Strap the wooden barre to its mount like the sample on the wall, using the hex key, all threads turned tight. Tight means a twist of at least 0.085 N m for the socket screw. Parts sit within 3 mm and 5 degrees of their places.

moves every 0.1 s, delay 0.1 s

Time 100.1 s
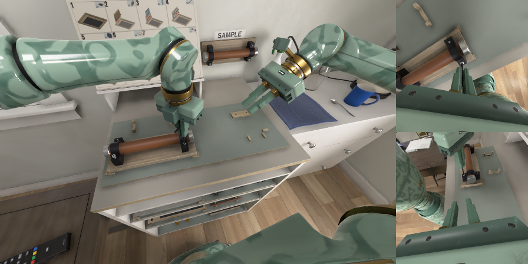C549 R532568327429566476467499594020e621542289 L487585315501600499585498447005e423525280 E480549

L500500500500519501500
L500500500500521501500
L499500500500522500500
L499500500501522500500
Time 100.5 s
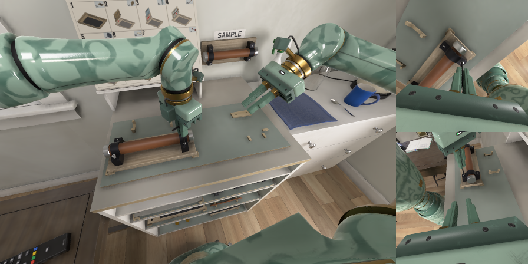C549 R532568327429566476467499594020e621542289 L487585315501600498566498425005e424524280 E480549

L500500499500492500500
hold
hold
hold
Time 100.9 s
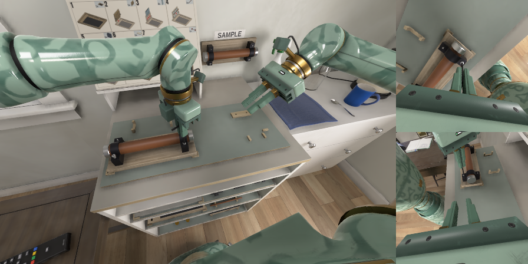C549 R532568327429566476467499594020e621542289 L487585315501600498565498424005e424523280 E480549

hold
L500500500500505501500
L499500500501510501500
L499500500501512500500
L499500500500512500500
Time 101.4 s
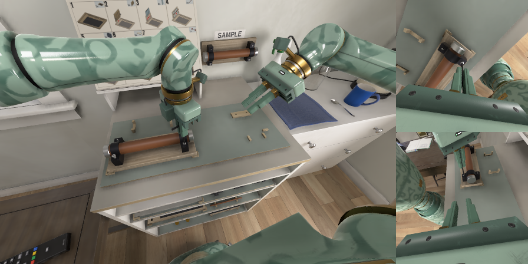C549 R532568327429566476467499594020e621542289 L487585315501600498559498419005e424523280 E480549

L499500500500507501500
hold
hold
hold
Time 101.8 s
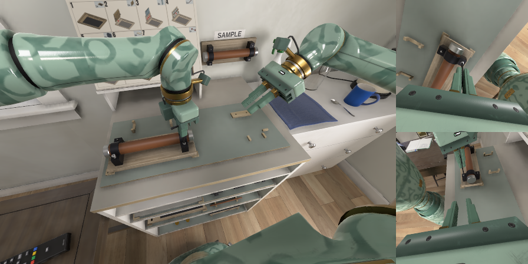C549 R532568327429566476467499594020e621542289 L487585315501600498550498413005e424523280 E480549

L499500500500508500500
L499500500500515500500
L499500500501511501500
hold
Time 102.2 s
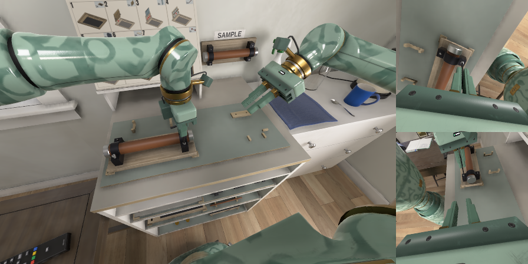C549 R532568327429566476467499594020e621542289 L487585316501600498539498408005e424522280 E480549

hold
L499499499500495500500
L500498499500490500500
L500495499500492500500
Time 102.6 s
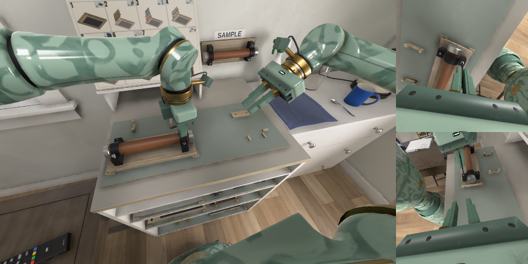C549 R532568327429566476467499594020e621542289 L487585315501600499542498409005e424522279 E480549

L500492500500493500500
L500494500500477500500
L500498499500457500500
L500500499501448500500
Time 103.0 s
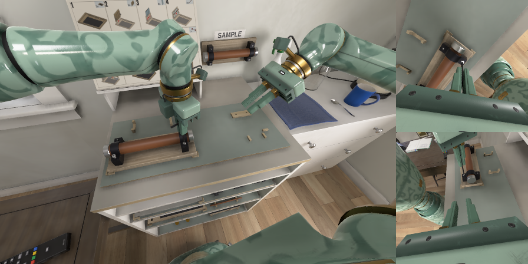C549 R532568327429566476467499594020e621542289 L487583316501600498566498425005e424521279 E480549

L500499499501447499500
L500499499501446499500e498510502
L500500500500446499500
L500500500500446499500
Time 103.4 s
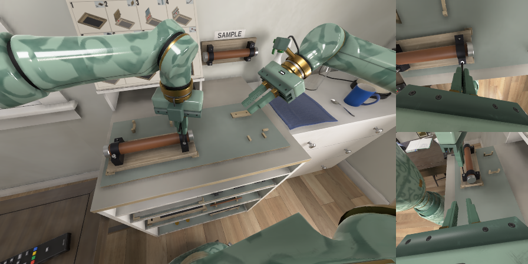C549 R532568327429566476467499594020e621542289 L487583315501600499600499497005e423524280 E480549

L499498499500449500500
L496489498500463500500
L490482497500477500500
L474485493500484500500
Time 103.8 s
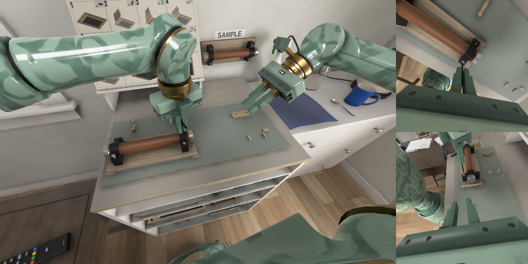C549 R532568327429566476467499594020e621542289 L485580315501600499582500558005e422526280 E480549

L459493489500485500500
L450498488500485500500
L448499487499485500500
L449499486499485500500
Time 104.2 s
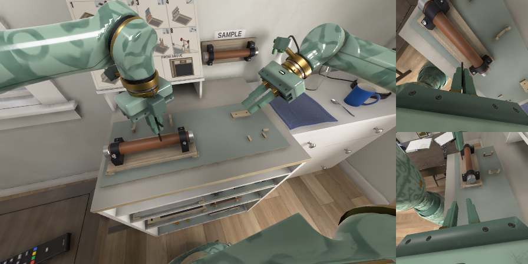C549 R532568327429566476467499594020e621542289 L467577311501600500566500575005e408525274 E480549

L450499487499486500500
L452499488499486501500
L457499489499485501500
L464499490500485501500
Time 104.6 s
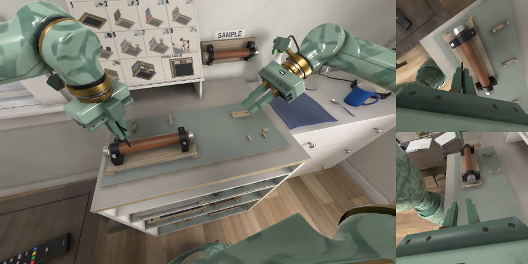C549 R532568327429566476467499594020e621542289 L446577306501600499547501588005e391526263 E480549

L472500492500486500500
L481502495500486500500
L489503497500486500500
L495502499500491500500
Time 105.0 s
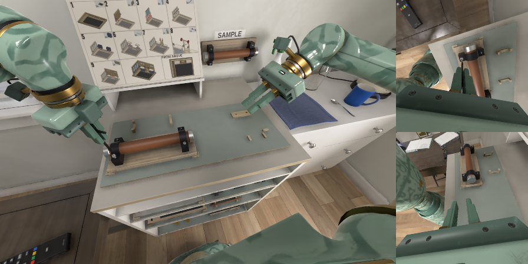C549 R532568327429566476467499594020e621542289 L435578303501600499526501596005e382527255 E480549

hold
hold
hold
L501505499
L502510499
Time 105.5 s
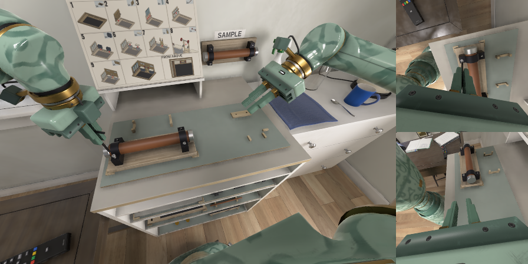C549 R532568327429566476467499594020e621542289 L434578303501600499521501598005e381528254 E480549

L502510499
L501507499
L500504499
L500501500500499500500
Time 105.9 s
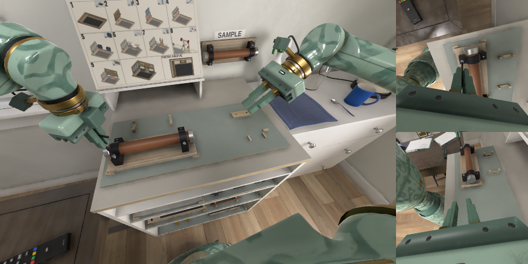C549 R532568327429566476467499594020e621542289 L435582303501600499521501598005e381530255 E480549

hold
hold
L500503499
L500506499500502500500
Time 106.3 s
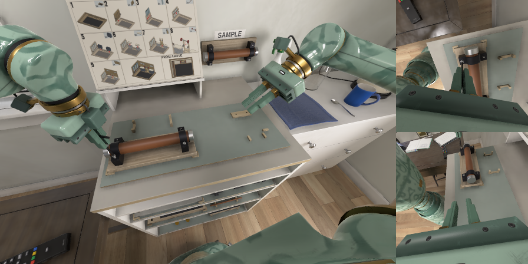C549 R532568327429566476467499594020e621542289 L435582303501600499520501598005e381530255 E480549

L500504499500509500500
L500502499500518500500
L500501499499533500500
L500500499499546500500
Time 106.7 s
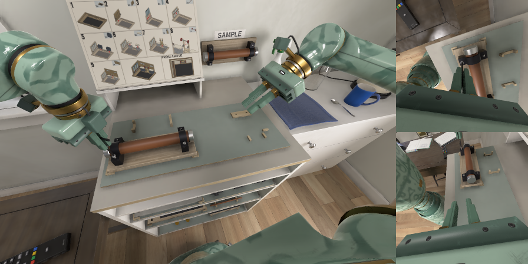C549 R532568327429566476467499594020e621542289 L435584303501600499534501594005e381531254 E480549

L500500499500553500500
L499500499500554500500
L499500499500554501500
L499500499500554501500
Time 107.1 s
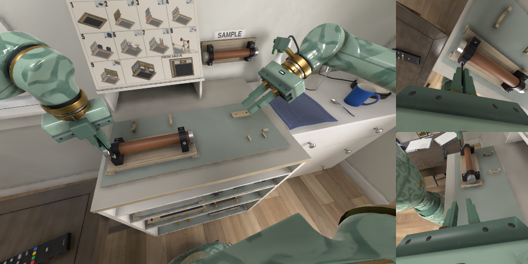C549 R532568327429566476467499594020e621542289 L435584303501600499589499545005e381527254 E480549

L499500499499554501500
L499500499499554501500
L499500500499553500500
L499499500499554500500
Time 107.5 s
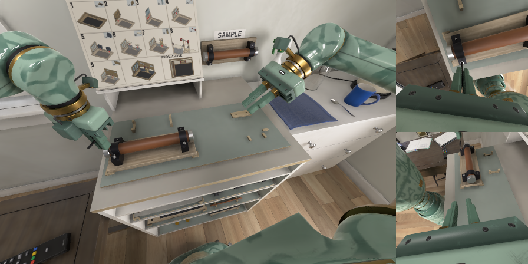C549 R532568327429566476467499594020e621542289 L434584303501600499594499465005e382523253 E480549

L499500500500554500500
L499500500500554501500
L499500500500554501500
L499500500500554501500
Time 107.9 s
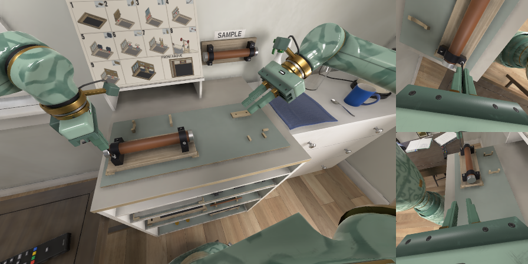C549 R532568327429566476467499594020e621542289 L434584303501600499548498412005e383520253 E480549

L499499500500554501500
L500499500500554501500
L500499500499554501500
L500499500499550501500
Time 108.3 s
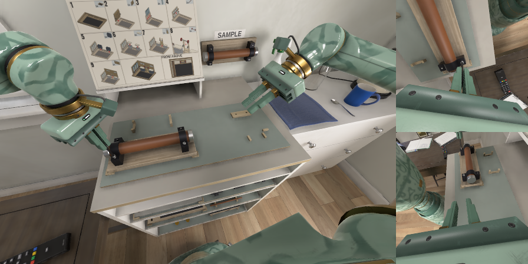C549 R532568327429566476467499594020e621542289 L434584303501600499468499405005e383518253 E480549

L500499500500531501500
L500499500500511500500
L499499500500502500500
hold
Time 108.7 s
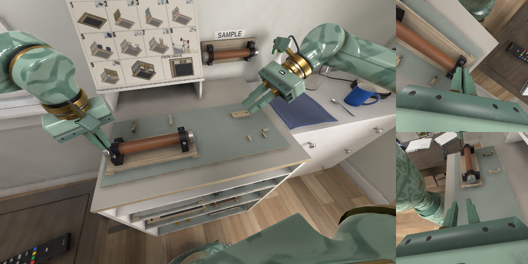C549 R532568327429566476467499594020e621542289 L434584303501600498421500438005e384516253 E480549

hold
L500495499
L500491499500497501500
L499493499500478501500
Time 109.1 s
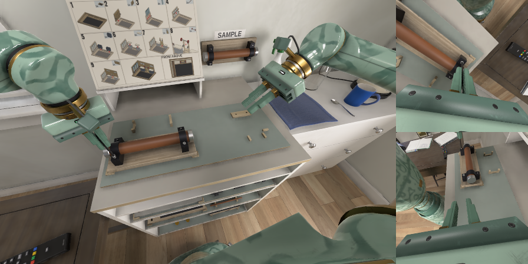C549 R532568327429566476467499594020e621542289 L434584303501600498421500439005e384516253 E480549

L500498499501456500500
L500500499501447499500
L499500499501446499500
L500500499500445500500
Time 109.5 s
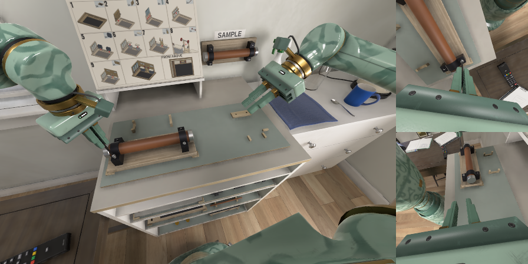C549 R532568327429566476467499594020e621542289 L434582303501600499464499407005e384517252 E480549

L501499499500445500500
L501499499501445500500
L500500498501445500500
L500500498500445500500
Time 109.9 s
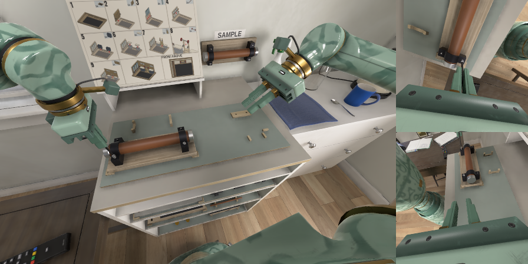C549 R532568327429566476467499594020e621542289 L434582303501600499545498411005e383519253 E480549

L501500499500445499500
L501499500501445500500
L501499499501445500500
L501500499500445500500
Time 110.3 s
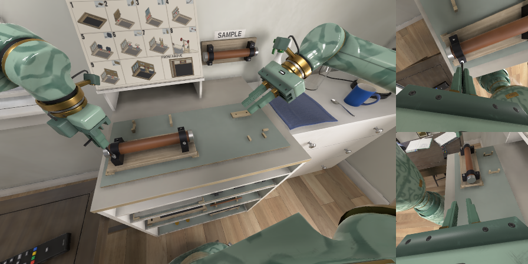C549 R532568327429566476467499594020e621542289 L434582303501600498593498464005e382523253 E480549

L501500500500446500500
L501500500500445500500
L501499500501445500500
L500500500501445500500
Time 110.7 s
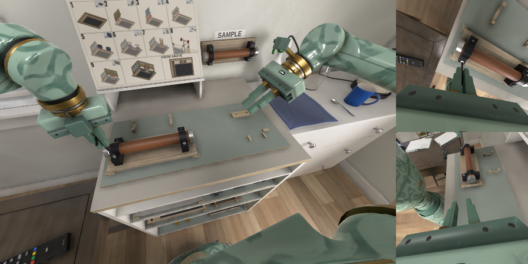C549 R532568327429566476467499594020e621542289 L435582303501600498584500554005e382526254 E480549

L500501500500445500500
L501501500500445500500
L501501500501448500500
L500503500501461500500
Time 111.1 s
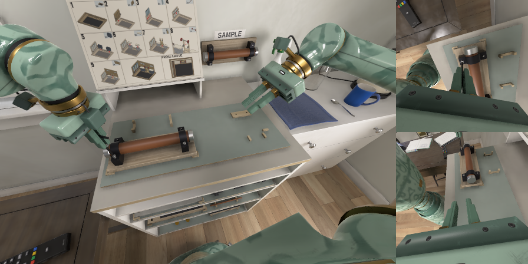C549 R532568327429566476467499594020e621542289 L435582303500600498516502599005e382531255 E480549

L500506499500476499500
L500504500500495499500
L500502499500513500500
L500500499500533501500
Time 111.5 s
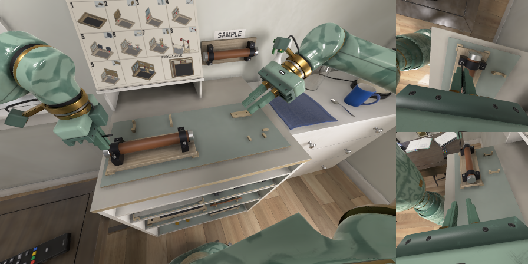C549 R532568327429566476467499594020e621542289 L435584303501600499478502598005e381534255 E480549

L500499499500548501500
L500499499499553500500
L500499499499554500500
L499499498500555501500
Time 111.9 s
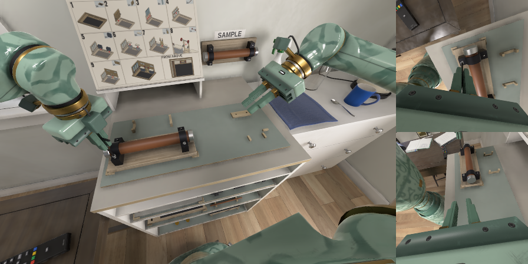C549 R532568327429566476467499594020e621542289 L435584303501600499531501595005e381531255 E480549

L499499498500555501500
L499499499500555500500
L499499499499555500500
L499499499499555501500
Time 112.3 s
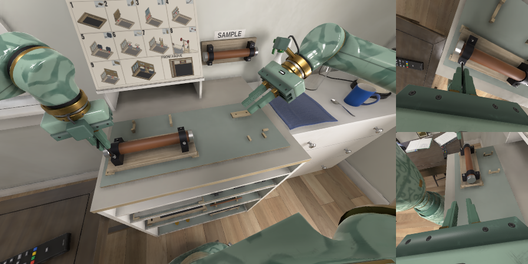C549 R532568327429566476467499594020e621542289 L435584303501600499595499531005e381526254 E480549

L499499499500555501500
L499499499500555501500
L499499500499554500500
L499500500499555501500
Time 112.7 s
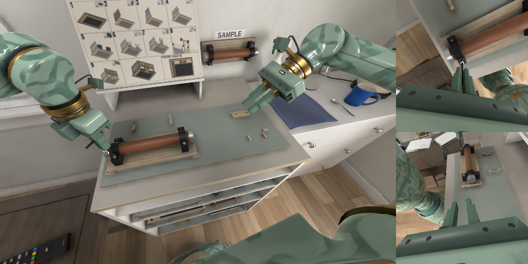C549 R532568327429566476467499594020e621542289 L434584303501600499587499450005e382523253 E480549

L499500500500555501500
L499499500500555501500
L499499500499555501500
L499499500499555501500
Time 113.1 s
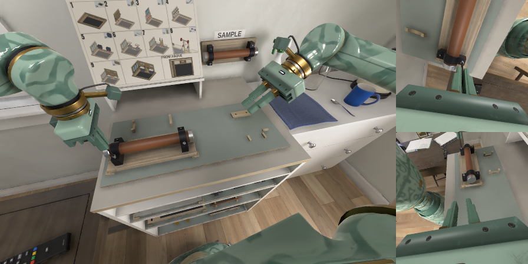C549 R532568327429566476467499594020e621542289 L434584303501600499521499402005e383520253 E480549

L500499500500555501500
L500499500500555501500
L500499500499551501500
L500499500499531501500
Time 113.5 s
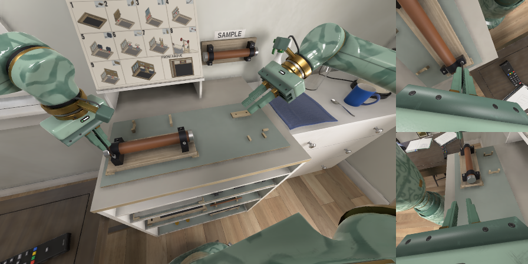C549 R532568327429566476467499594020e621542289 L434584303501600499441500419005e384517253 E480549

L500499500500511500500
hold
hold
L499495499
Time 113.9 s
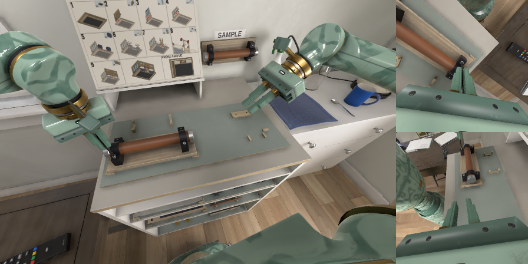C549 R532568327429566476467499594020e621542289 L434584303501600498421500439005e384517253 E480549

L499492499500497501500
L499494499500478501500
L500497499501456500500
L500499499501447499500
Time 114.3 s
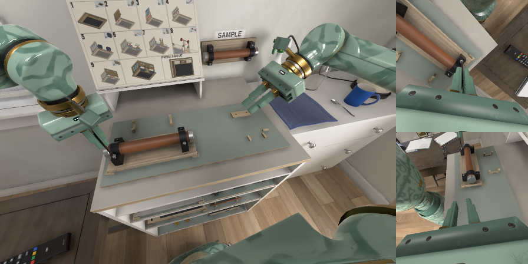C549 R532568327429566476467499594020e621542289 L434582303500600498430499428005e384516253 E480549

L500500499500446499500
L500500499500445500500
L500499499501445500500
L501500498501446500500
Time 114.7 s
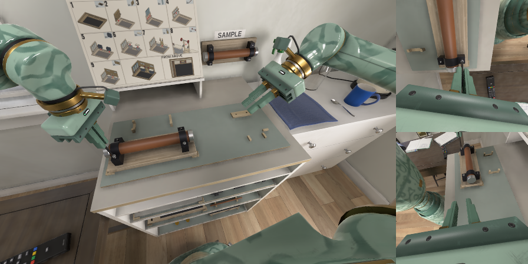C549 R532568327429566476467499594020e621542289 L434582303501600498506498400005e383518253 E480549

L501500499501445500500
L500499499500445500500
L501500499500445499500
L501500499501445500500
